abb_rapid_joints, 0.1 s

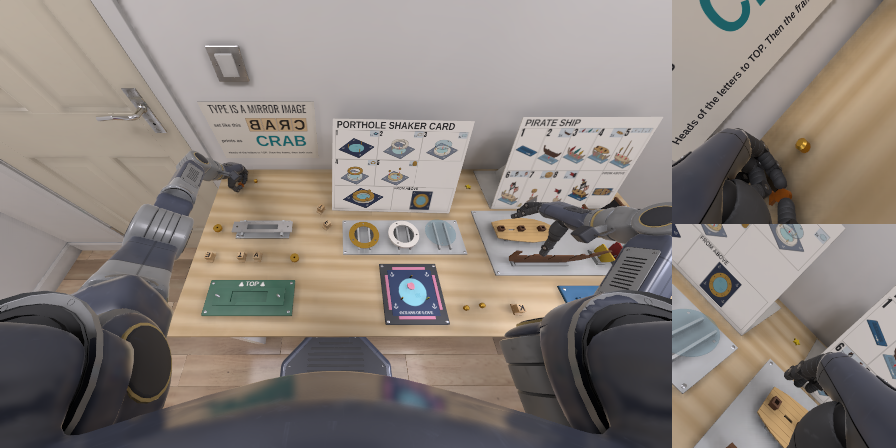R joints 88 43 -45 84 58 -87 -43, 401 -527 139, 0 0 -100, 98 18 0, 96, tips 15 -12 123, 21 106 124, 4 106 125, -13 107 122, -28 104 102. L joints 25 64 -47 9 75 -42 -53, 695 365 -4, 1 0 -100, -96 28 0, 3, tips 17 -33 107, 18 -58 108, 6 -44 74, -10 -40 66, -21 -39 60. Torso joints 580. Base. Head 0 58. Camera 102 -1 667, 53 0 -85, 0 -100 0
T_ROB_R: MoveAbsJ [87.8,42.7,-44.5,83.8,58.1,-87.4,-43.4], vmax, fine, tool0;
T_ROB_R: g_MoveTo 96.0;
T_ROB_R: Set_thumb [15.0,-12.0,123.1];
T_ROB_R: Set_index [21.1,105.6,124.2];
T_ROB_R: Set_middle [4.0,106.3,125.3];
T_ROB_R: Set_ring [-12.5,106.7,121.6];
T_ROB_R: Set_little [-28.1,104.4,102.2];
T_ROB_L: MoveAbsJ [25.1,63.5,-46.5,8.6,75.1,-41.9,-53.3], vmax, fine, tool0;
T_ROB_L: g_MoveTo 2.9;
T_ROB_L: Set_thumb [17.1,-32.7,106.6];
T_ROB_L: Set_index [18.3,-57.7,107.9];
T_ROB_L: Set_middle [6.3,-43.6,74.1];
T_ROB_L: Set_ring [-9.6,-40.1,65.8];
T_ROB_L: Set_little [-21.3,-39.5,59.6];
Set_torso [580.3];
Set_base [0.0,0.0,0.0];
Set_head [-0.1,58.0];

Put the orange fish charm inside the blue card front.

T_ROB_L: MoveAbsJ [25.1,63.4,-46.6,8.4,75.0,-41.8,-53.3], vmax, fine, tool0;
T_ROB_L: g_MoveTo 0.0;
T_ROB_L: Set_thumb [18.2,-37.4,103.6];
T_ROB_L: Set_index [19.3,-52.6,105.4];
T_ROB_L: Set_middle [6.3,-43.6,71.1];
T_ROB_L: Set_ring [-9.6,-40.1,62.8];
T_ROB_L: Set_little [-20.9,-39.5,56.6];
Set_base [-0.1,0.0,0.0];
